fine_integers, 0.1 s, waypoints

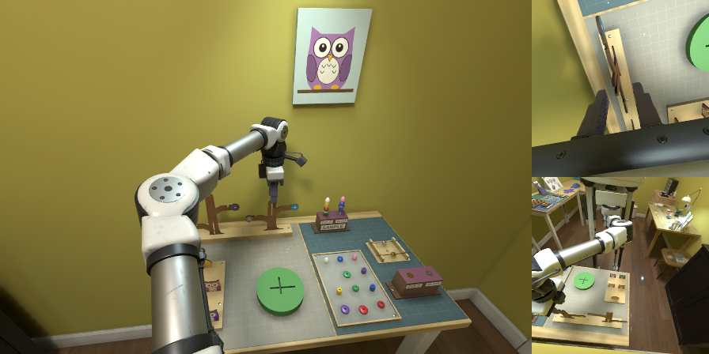R 822 -247 179, 0 0 -100, -97 22 0, 33. Base. Camera 256 -30 606, 82 -28 -51, -32 -95 0
82234,-24653,17931,19534,-24547,10,3291,0,0,0

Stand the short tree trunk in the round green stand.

82566,-24691,17566,19656,-24473,109,3290,-65,33,0
